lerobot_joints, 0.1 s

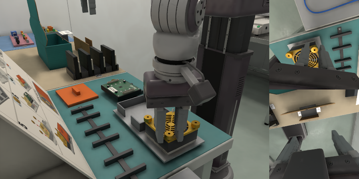R joints 43 9 44 91 0 35 -43, 322 -433 1059, 0 0 -100, 0 -100 0, 94. L joints 24 52 27 72 0 29 -140, 474 368 913, 0 0 -100, 90 -44 0, 27. Torso joints 839. Base. Camera 698 618 1173, -46 -77 -45, -85 52 -2
{"right_j1.pos": 43.1, "right_j2.pos": 9.2, "right_j3.pos": 44.4, "right_j4.pos": 91.5, "right_j5.pos": 0.0, "right_j6.pos": 34.9, "right_j7.pos": -43.1, "right_grip.pos": 100, "left_j1.pos": 23.5, "left_j2.pos": 52.0, "left_j3.pos": 26.8, "left_j4.pos": 72.1, "left_j5.pos": 0.1, "left_j6.pos": 29.1, "left_j7.pos": -140.0, "left_grip.pos": 28, "t1.pos": 839.4, "forward.pos": 0.0, "left.pos": 0.0, "turn_left.pos": 0.0}

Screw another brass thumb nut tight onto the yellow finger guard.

{"right_j1.pos": 43.1, "right_j2.pos": 9.2, "right_j3.pos": 44.5, "right_j4.pos": 91.5, "right_j5.pos": 0.0, "right_j6.pos": 34.9, "right_j7.pos": -43.1, "right_grip.pos": 100, "left_j1.pos": 23.5, "left_j2.pos": 52.2, "left_j3.pos": 26.7, "left_j4.pos": 71.8, "left_j5.pos": 0.0, "left_j6.pos": 29.7, "left_j7.pos": -108.8, "left_grip.pos": 28, "t1.pos": 839.4, "forward.pos": 0.0, "left.pos": 0.2, "turn_left.pos": 0.0}
